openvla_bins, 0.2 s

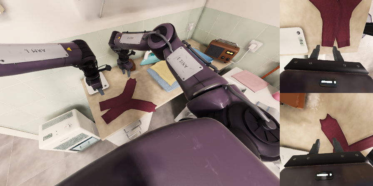R -107 -150 739, 0 58 82, 78 51 -36, 44. L -242 -17 588, 0 58 82, 40 75 -53, 44. Base. Camera 1492, 0 -57 -82

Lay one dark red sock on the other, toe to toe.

128 135 139 128 128 128 102 116 148 155 129 96 84 101 128 128 128
